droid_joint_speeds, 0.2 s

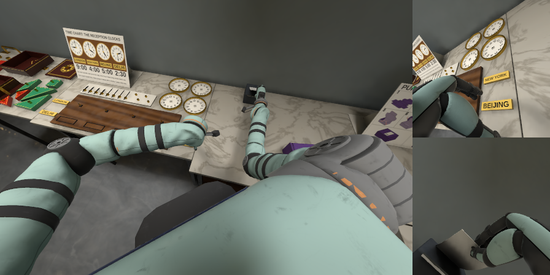R joints 21 4 52 73 133 -7 -140, 510 -590 127, 62 -53 -57, 43 -37 82, 0, tips 13 36 103, 18 44 105, 4 45 105. L joints 72 8 -81 96 73 -113 137, 363 -114 154, -9 0 -100, -100 4 9, 78, tips 13 6 104, 18 -84 106, 3 -85 105. Torso joints 349. Base. Head -26 57. Camera 73 -33 664, 46 -24 -86, -44 -90 1

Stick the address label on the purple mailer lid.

[-0.22, 0.24, -0.54, 0.39, -0.13, 0.63, 0.22, 0.99, 0.000, 0.000, 0.000, 0.000, 0.000, 0.000, 0.000, 0.000, 0.000, 0.00, 0.00, 0.00, 0.00, 0.00, 0.00, 0.00, 0.03, 0.000, 0.000, 0.000, 0.000, 0.000, 0.000, 0.000, 0.000, 0.000, 0.000, 0.000, 0.000, 0.00, 0.00, 0.00]
